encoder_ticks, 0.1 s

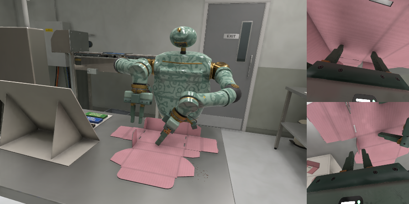R joints 104 15 -95 61 119 -99 77, 642 -109 105, 19 0 -98, 0 100 0, 24. L joints 83 13 -77 62 118 -82 -25, 593 -9 18, 0 -51 -86, 100 0 0, 84. Torso joints 299. Base. Camera 1331 143 400, -93 -24 -28, -27 96 4
3235,2220,972,2744,3397,923,2920,24,2997,2201,1169,2748,3394,1120,1768,84,299,0,0,2048

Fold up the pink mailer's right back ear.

3215,2257,1016,2811,3375,954,2792,64,3025,2218,1170,2780,3415,1085,1810,70,299,0,0,2048
